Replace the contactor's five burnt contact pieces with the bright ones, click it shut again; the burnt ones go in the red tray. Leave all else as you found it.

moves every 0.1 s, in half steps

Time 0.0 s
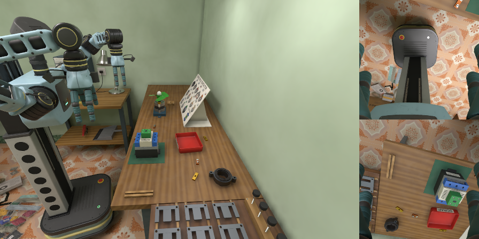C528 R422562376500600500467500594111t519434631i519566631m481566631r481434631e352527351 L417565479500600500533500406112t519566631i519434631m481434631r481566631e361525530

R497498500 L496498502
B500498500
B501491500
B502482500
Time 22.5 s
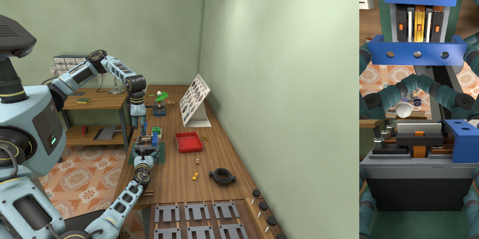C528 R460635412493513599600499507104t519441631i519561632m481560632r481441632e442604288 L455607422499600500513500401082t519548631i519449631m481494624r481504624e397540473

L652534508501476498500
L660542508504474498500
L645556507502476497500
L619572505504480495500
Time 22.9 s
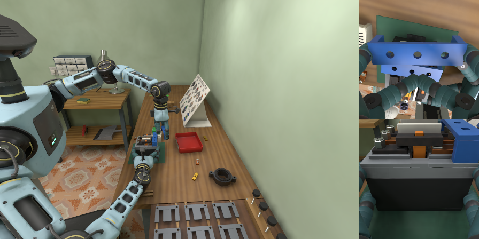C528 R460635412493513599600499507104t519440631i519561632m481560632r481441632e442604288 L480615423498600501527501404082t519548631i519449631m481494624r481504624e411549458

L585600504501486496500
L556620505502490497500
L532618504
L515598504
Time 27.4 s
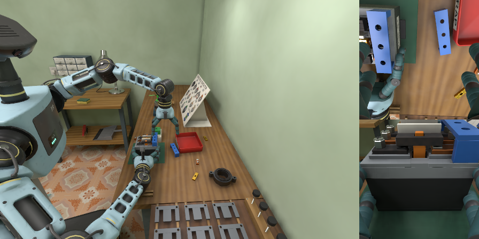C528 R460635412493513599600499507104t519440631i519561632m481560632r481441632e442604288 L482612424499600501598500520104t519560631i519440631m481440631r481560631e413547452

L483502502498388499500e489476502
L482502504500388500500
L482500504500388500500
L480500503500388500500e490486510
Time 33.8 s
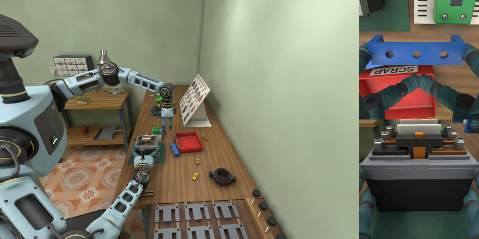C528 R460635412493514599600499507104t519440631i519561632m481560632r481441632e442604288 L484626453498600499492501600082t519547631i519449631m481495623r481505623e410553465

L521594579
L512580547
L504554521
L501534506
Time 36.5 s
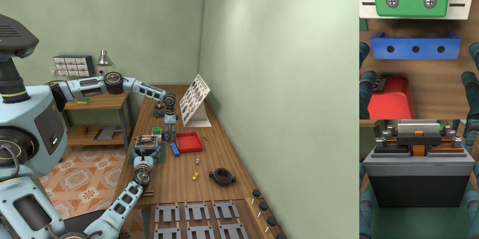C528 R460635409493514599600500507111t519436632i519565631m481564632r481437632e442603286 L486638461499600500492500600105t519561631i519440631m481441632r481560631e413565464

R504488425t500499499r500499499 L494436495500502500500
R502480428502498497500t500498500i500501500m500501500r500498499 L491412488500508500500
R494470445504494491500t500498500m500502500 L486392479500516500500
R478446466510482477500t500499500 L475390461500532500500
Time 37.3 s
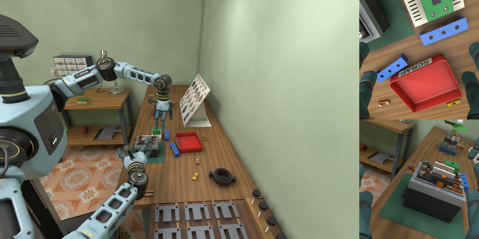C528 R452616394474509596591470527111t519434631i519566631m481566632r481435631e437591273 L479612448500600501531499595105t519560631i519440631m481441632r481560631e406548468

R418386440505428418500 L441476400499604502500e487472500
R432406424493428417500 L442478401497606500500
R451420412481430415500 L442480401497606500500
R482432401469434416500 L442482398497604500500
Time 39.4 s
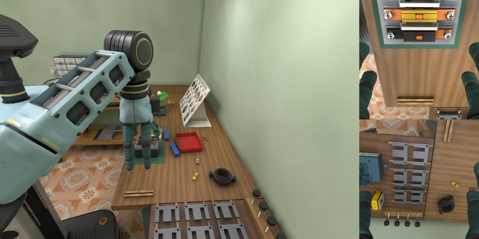C528 R474565334500600501484499599111t519434631i519566631m481566632r481434631e437545277 L460612412500600500600500507105t519560631i519440631m481441631r481560631e406544465

hold
R496498502
hold
L497498500
hold
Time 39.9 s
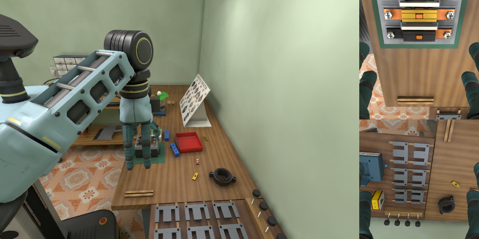C528 R474565334500600500484500599111t519434631i519566631m481566632r481434631e437545277 L460612412500600500600500507105t519560631i519440631m481441631r481560631e406544465

hold
Lt500489500i500512501m500511500r500489500
L497500500i500512501
Lt500490500i500512500m500510500r500490500
Lt500490499i500510499m500510499r500490499
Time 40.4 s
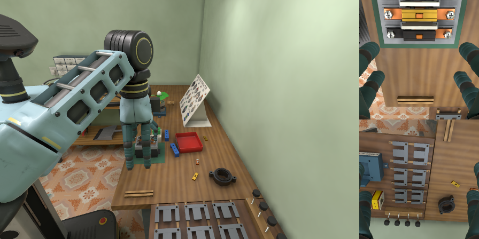C528 R474565334500600500484500599111t519434631i519566631m481566632r481434631e437545277 L460612411500600500600500507081t519549632i519452632m481451632r481550632e406544465

Lt500489499i500510499m500510499r500490499
Lt500489500i500511500m500511500r500489500
Lt500488500i500512500m500512500r500488500
Lt500490500i500512500m500512500r500488500
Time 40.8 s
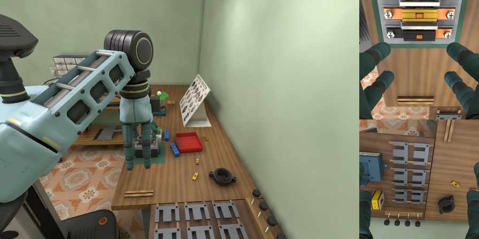C528 R474565334500600500484500599111t519434631i519566631m481566632r481434631e437545277 L460612411500600500600500507054t519534631i519464631m481464631r481537631e406544465

Lt500490498i500514498m500515498r500485498
Lt500497500i500504500m500504500r500496500
Lt500490498i500515497m500515497r500485497
Lt500501501i500498501m500498501r500501501
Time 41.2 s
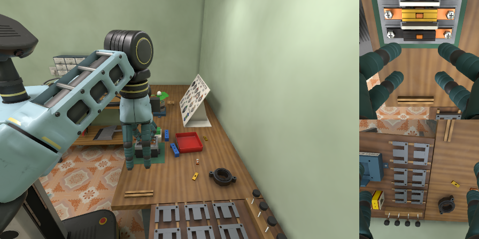C528 R474565334500600500484500599111t519434631i519566631m481566632r481434631e437545277 L460612411500600500600500507032t519525630i519476630m481476630r481524630e406544465

L496500502
L496502502
hold
L499504502r500502500
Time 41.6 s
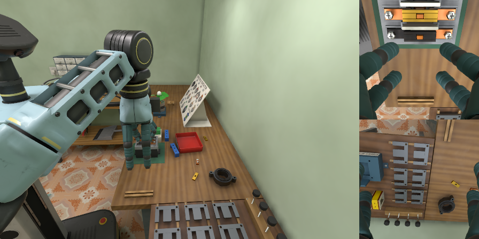C528 R474565334500600500484500599111t519434631i519566631m481566632r481434631e437545277 L459612412500600500600500507042t519529631i519471631m481471631r481529631e406544465

L499504502
L499506502
hold
L496504502
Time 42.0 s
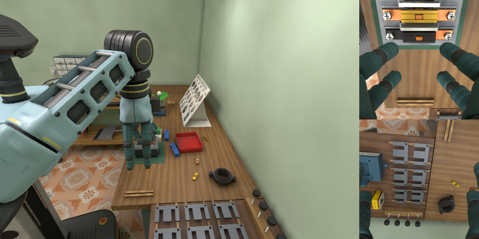C528 R474565334500600500484500599111t519434631i519566631m481566632r481434631e437545277 L460613412500600500600500507042t519529631i519471631m481471631r481530631e406544465

L496504502
L497506500
hold
L497504500
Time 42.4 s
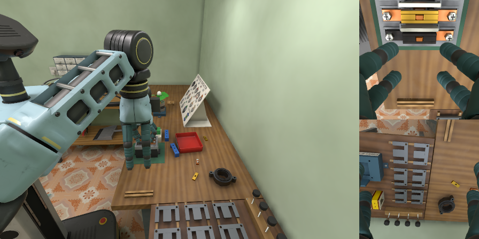C528 R474565334500600500484500599111t519434631i519566631m481566632r481434631e437545277 L460614412500600500600500507042t519529631i519471631m481471631r481530631e406545465

L498508503
L498514503
L499522502
L497526500
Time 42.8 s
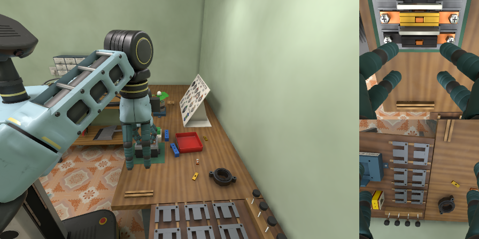C528 R474565334500600500484500599111t519434631i519566631m481566632r481434631e437545277 L460616412500600500600500507042t519529631i519471631m481471631r481530631e407546465

L497526500
L497520500
L497512500
hold
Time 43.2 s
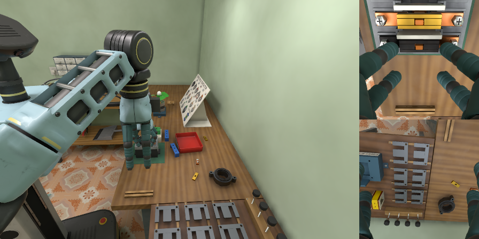C528 R474565334500600500484500599111t519434631i519566631m481566632r481434631e437545277 L460620412500600500600500507042t519529631i519471631m481471631r481530631e407547465

hold
hold
Lt500488500i500512500m500512500r500488500
hold
Lt500494500i500509500m500513500r500488500
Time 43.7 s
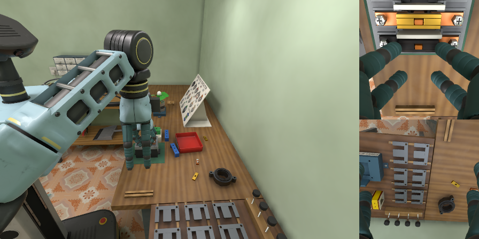C528 R474565334500600500484500599111t519434631i519566631m481566632r481434631e437545277 L460620412500600500600500507033t519523632i519474632m481480631r481521631e407547465

Lt500498499i500504499m500506500
Lt500496498i500508497m500505498r500496498
Lt500494498i500509497m500504497r500496498
Lt500492498i500512496m500506497r500495497
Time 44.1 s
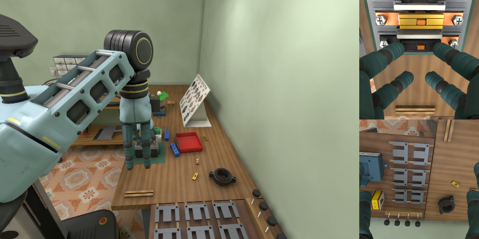C528 R474565334500600500484500599111t519434631i519566631m481566632r481434631e437545277 L460620412500600500600500507027t519521630i519478631m481487629r481515630e407547465

L498500503i500511497
L496496502t500494499i500509498r500496499
L496490502t500493498i500511497m500503499r500497499
L497482500t500492498i500512497m500503499r500496499
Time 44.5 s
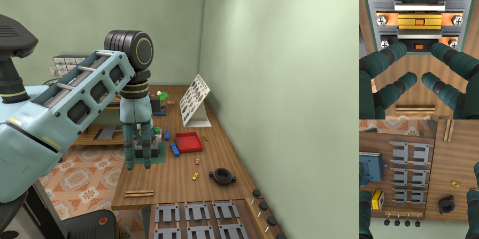C528 R474565334500600500484500599111t519434631i519566631m481566632r481434631e437545277 L460620412500600500600500507024t519520631i519479631m481490628r481511628e407547465

L497472500t500491498i500514496m500504499r500496499e496484495
L497468500t500491497i500515495m500504498r500496498
L497468500t500490497i500516494m500505498r500496498
L497476500
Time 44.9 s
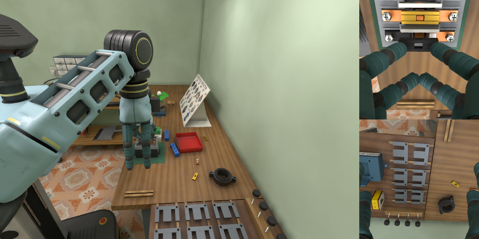C528 R474565334500600500484500599111t519434631i519566631m481566632r481434631e437545277 L459614412500600500600500507024t519519631i519479631m481494627r481507627e406544465

L499486502
hold
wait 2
L497498500
R497492500 L496492502
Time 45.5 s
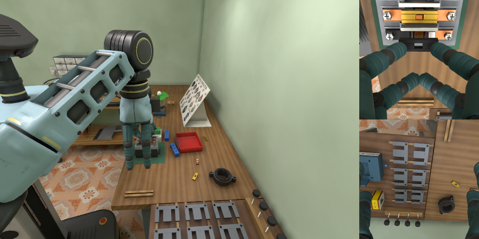C528 R474565334500600500484500599111t519434631i519566631m481566632r481434631e437545277 L460613412500600500600500507024t519519631i519479631m481494627r481507627e406544465

R497482500e500484500 L496482502e501484498
R497468500e500468500 L498468503e501470498
R496454502e500452500 L497452500e502454497
R496442502e500446503 L497442500e502448497
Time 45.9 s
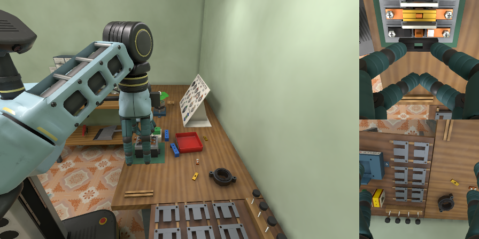C528 R474560334500600500484500599111t519434631i519566631m481566632r481434631e437541277 L460609412500600500600500507024t519519631i519479631m481494627r481507627e406540465

R496432502e502442507 L497432500e500444497
R499438502e502446504 L497440500e501448498
R498440503e502446504 L499442502e501448498
R497448500e502448501 L497448500e503450500
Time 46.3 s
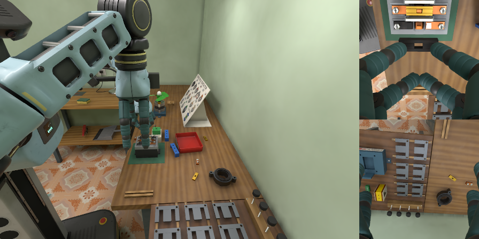C528 R474551334500600500484500599111t519434631i519566631m481566632r481434631e437531278 L460599412500600500600500507024t519519631i519479631m481494627r481507627e405530465

R497446500e500446500 L499446502e501448498
R497446500e500448500 L496446502e501448498
R496448502e502448501 L496448502e501450498
R496448502e502448501 L496448502e501450498
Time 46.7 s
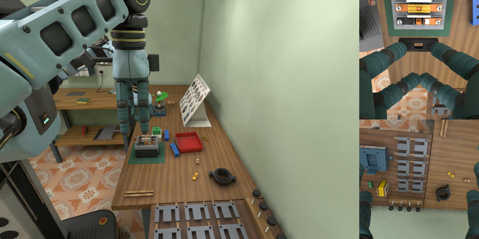C528 R474541334500600500484500599111t519434631i519566631m481566632r481434631e437522278 L460589412500600500600500507024t519519631i519479631m481494627r481507627e405521465

R496448502e502448501 L496448502e503450500
R497446500e502446501 L497446500e503450500
R497444500e502446501 L497444500e503448500
R496444502e502446501 L497444500e502448497
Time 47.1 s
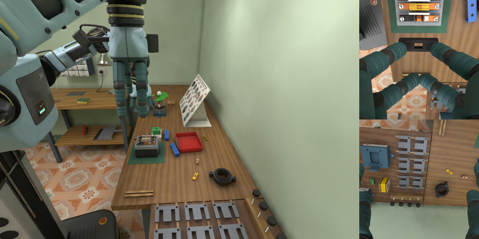C528 R474533334500600500484500599111t519434631i519566631m481566632r481434631e437514277 L460582412500600500600500507024t519519631i519479631m481494627r481507627e405512465

R496446502e502448501 L497448500e502448497
R496448502e502448501 L496448502e501450498
R496450502e502450501 L498450503e503450500
R496456502e501450498 L498456503e503452500
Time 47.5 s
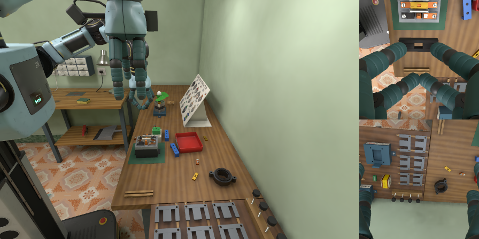C528 R474524334500600500484500599111t519434631i519566631m481566632r481434631e437505277 L460572412500600500600500507024t519519631i519479631m481494627r481507627e405503465

R496468502e500460497 L497468500e504462498
R497482500 L497482500
hold
hold
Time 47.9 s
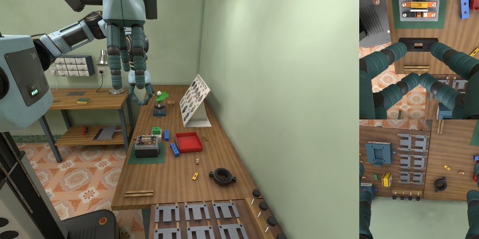C528 R474520334500600500484500599111t519434631i519566631m481566632r481434631e437500277 L460568412500600500600500507024t519519631i519479631m481494627r481507627e406499465

hold
hold
hold
B500502497
B501509490
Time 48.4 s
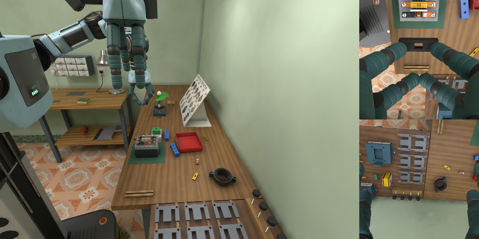C528 R474520333500600500484500599111t519434631i519566631m481566632r481434631e436500277 L460568412500600500600500507024t519519631i519479631m481494627r481507627e406499465

L496498502 B503518478
B506529465
B508538453
B509547444
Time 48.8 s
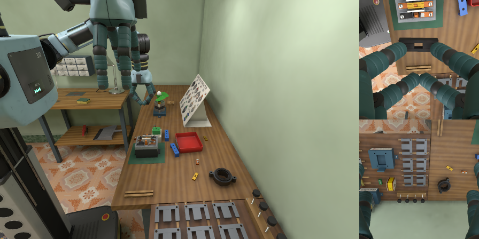C528 R469520333500600500493500600111t519434631i519566631m481566632r481434631e426499281 L461568412500600500600500498024t519519631i519479631m481494627r481507627e412499471

B511553435
R496498502 B513559428
B514563422
B515566419
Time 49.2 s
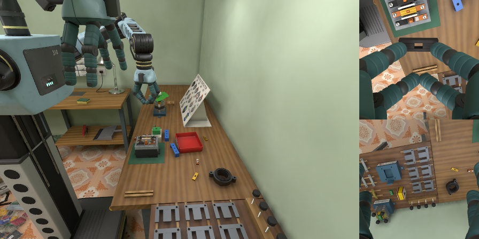C528 R457520335500600500513500599111t519434631i519566631m481566632r481434631e405500292 L465568414500600500598500478024t519519631i519479631m481494627r481507627e429499481

B516567417
B516567417
B515566419
B514563423
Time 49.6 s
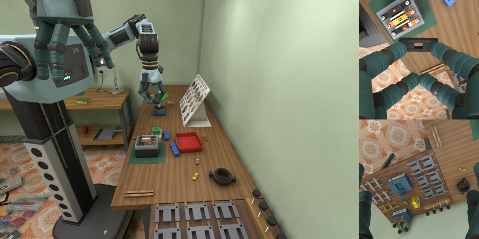C528 R444519341500600500536500593111t519434631i519566631m481566632r481434631e383500311 L471568416500600500590500456024t519519631i519479631m481494627r481507627e451499488

B513558428
B511552436
B509545445
B507536456
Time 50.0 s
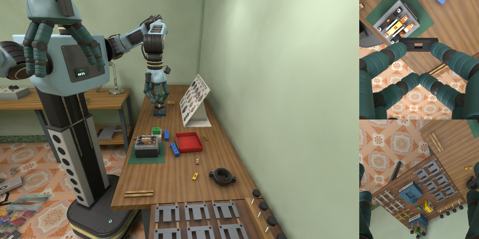C528 R435519348500600500553500585111t519434631i519566631m481566632r481434631e369500329 L475568416500600500580500440024t519519631i519479631m481494627r481507627e469499491

B505527467
B503517479
B501508490
hold
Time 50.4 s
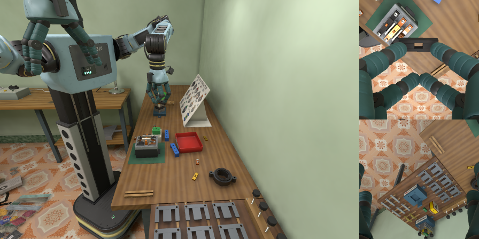C528 R432519350500600500558500581111t519434631i519566631m481566632r481434631e365500336 L477568416500600500576500435024t519519631i519479631m481494627r481507627e475498491

hold
hold
hold
hold
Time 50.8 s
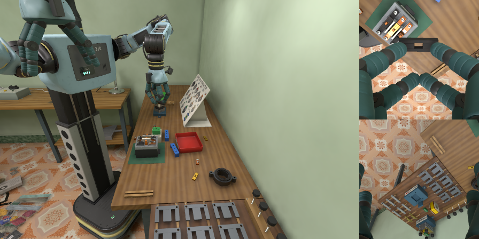C528 R431520349500600500558500581111t519434631i519566631m481566632r481434631e365500336 L476568415500600500576500435024t519519631i519479631m481494627r481507627e475498491

L507500510500502500500
L518504516500506500500
L538526526500516500500
L558552539500528500500
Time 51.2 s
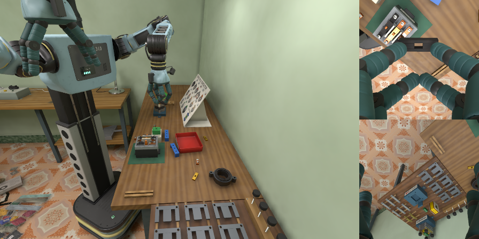C528 R432520350500600500558500581111t519434631i519566631m481566632r481434631e365500336 L479569417500600500574500432024t519519631i519479631m481494627r481507627e476499492

L578584552500542500500
L593606563500552500500
L602618567500558500500
L604622569498562499500
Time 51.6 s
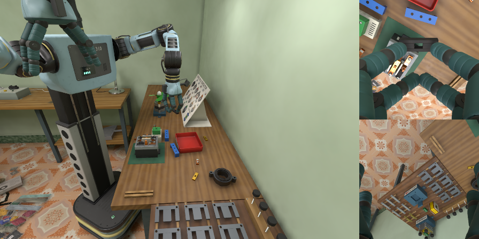C528 R432520350500600500558500581111t519434631i519566631m481566632r481434631e365500336 L491582424499600500557500418024t519519631i519479631m481494627r481507627e480509499

L604622569500562497500
L601622569500560497500
L593614563500552497500
L579604555500544497500
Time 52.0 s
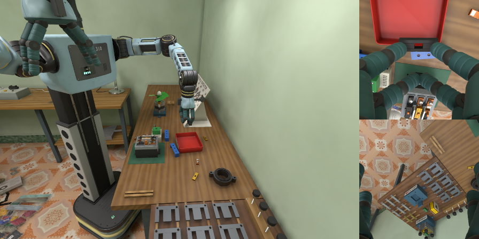C528 R432519350500600500558500581111t519434631i519566631m481566632r481434631e365500336 L509603435499600500525500403024t519519631i519479631m481494627r481507627e483522502

L557582538500530497500
L535558524
L514530511
L504512505
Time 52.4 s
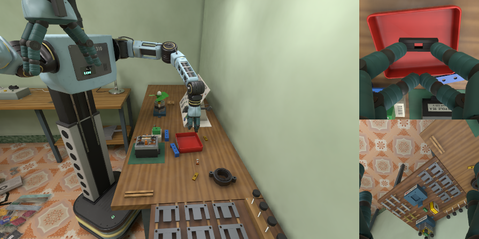C528 R432519350500600500558500581111t519434631i519566631m481566632r481434631e365500336 L519617442499600500508500400024t519519631i519479631m481494627r481507627e483530502

hold
hold
hold
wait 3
L497496500
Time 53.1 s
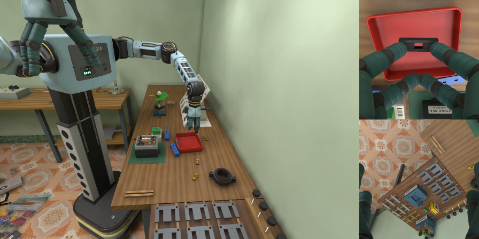C528 R432519350500600500558500581111t519434631i519566631m481566632r481434631e365500336 L519618442500600500508500400024t519519631i519479631m481494627r481507627e483530502

hold
hold
hold
L499510502
L497524500
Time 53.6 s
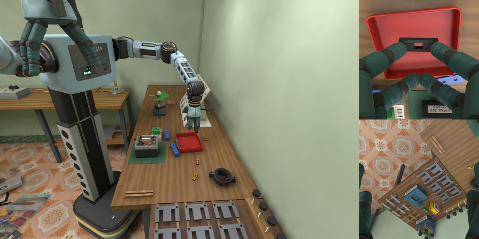C528 R432519350500600500558500581111t519434631i519566631m481566632r481434631e365500336 L519618442500600500508500400024t519519631i519479631m481494627r481507627e483530502

L498550499
L497570498500502500500e493540470
L497584498e489550464
L497584498e487552465
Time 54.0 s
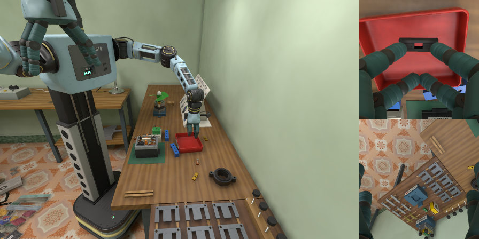C528 R432520350500600500558500581111t519434631i519566631m481566632r481434631e365500336 L518628441500600500508500400024t519519631i519479631m481494627r481507627e482536497

L497570498498500499500e486548472
L497554500e488538476
L499534502
L499518502
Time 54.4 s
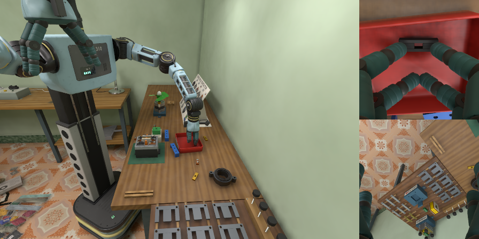C528 R432519350500600500558500581111t519434631i519566631m481566632r481434631e365500336 L518639441500600500507500400024t519519631i519479631m481494627r481507627e480542493

hold
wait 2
Li500517494r500497499
Lt500494498i500511496m500497501r500503501
L498500503t500503499i500500499m500485503r500514503
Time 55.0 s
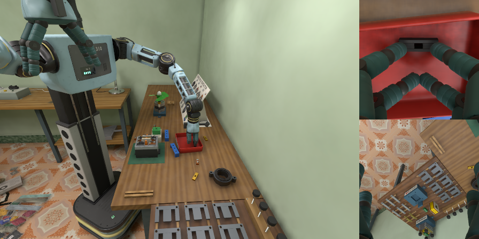C528 R432520350500600500558500581111t519434631i519566631m481566632r481434631e365500336 L518640440500600500508500400024t519519631i519479631m481494627r481508627e480543493

Lt500509500i500492500m500478504r500521504
Lt500510500i500490500m500480503r500519503
Lt500508501
Li500496500
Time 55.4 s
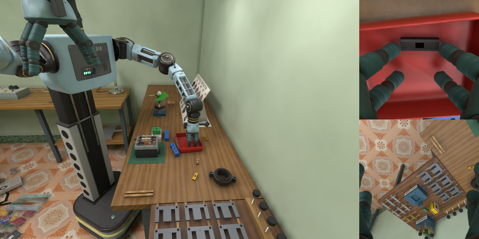C528 R432519350500600500558500581111t519434631i519566631m481566632r481434631e365500336 L518640441500600500508500400041t519529631i519472631m481473631r481527631e480543493

Lt500501500
hold
L499494502
L499490502
L499484502
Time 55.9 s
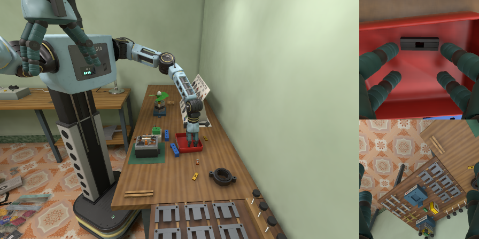C528 R432520350500600500558500581111t519434631i519566631m481566632r481434631e365500336 L518639441500600500508500400043t519530631i519471631m481471631r481529631e480543493

L496478502500502500500
L482466501500508500500
L460456500500520500500
L425446496500546500500
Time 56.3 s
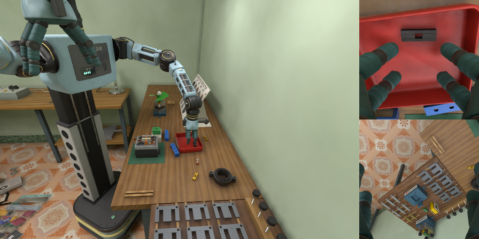C528 R432520350500600500558500581111t519434631i519566631m481566632r481434631e365500336 L516635440500600500503500400043t519530631i519471631m481471631r481529631e481539496

L395442493500572500500
L373440489500594500500
L366442488502604501500
L366444488502610501500
